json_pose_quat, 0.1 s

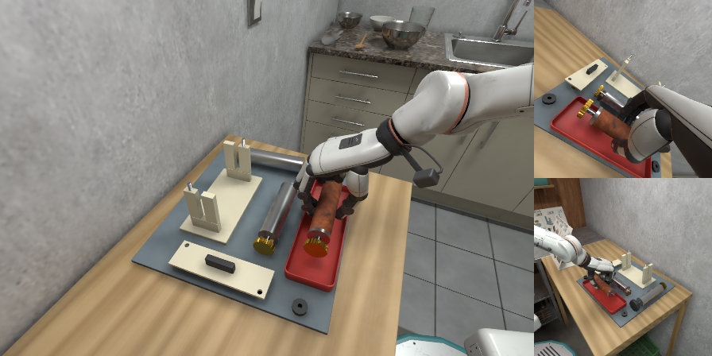R 464 -282 88, 0 -1 -100, 97 -25 0, 37, tips 21 39 176, 33 96 178, 9 97 178, -14 60 80, -31 60 72. Base. Camera 551 127 532, 7 -74 -67, -99 -10 0
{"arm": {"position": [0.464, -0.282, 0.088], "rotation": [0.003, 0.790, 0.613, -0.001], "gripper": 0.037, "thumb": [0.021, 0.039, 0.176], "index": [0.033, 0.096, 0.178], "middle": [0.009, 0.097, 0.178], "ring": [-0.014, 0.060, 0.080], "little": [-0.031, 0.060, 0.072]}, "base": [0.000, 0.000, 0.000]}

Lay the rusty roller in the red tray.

{"arm": {"position": [0.464, -0.282, 0.091], "rotation": [0.002, 0.790, 0.614, -0.003], "gripper": 0.022, "thumb": [0.026, 0.080, 0.161], "index": [0.030, 0.073, 0.171], "middle": [0.008, 0.076, 0.170], "ring": [-0.014, 0.060, 0.079]}}
